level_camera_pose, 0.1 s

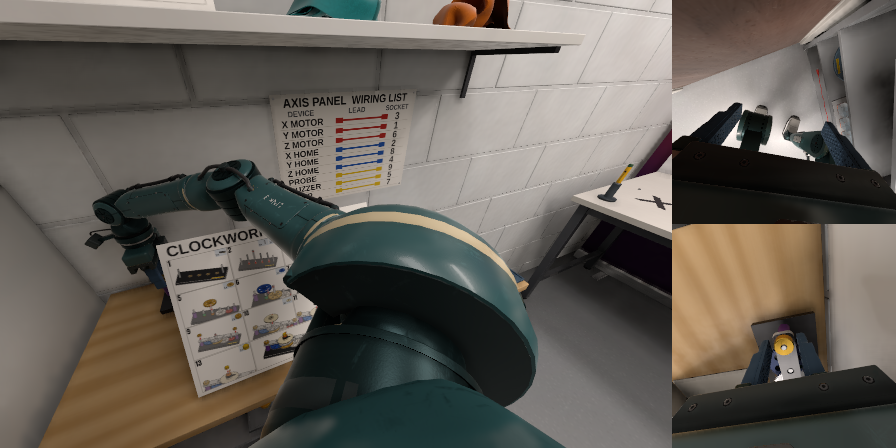R -448 456 420, 0 100 0, -40 0 92, 35. L -284 647 -115, -8 99 8, 18 -7 98, 110. Base. Head -72 34. Camera 1312, 0 57 82, 100 0 0
R388614355500600500460500592035 L429662221492599508518493598110 B500500500 E500500

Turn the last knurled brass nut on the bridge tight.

R388614355500600500436500577035 E501500
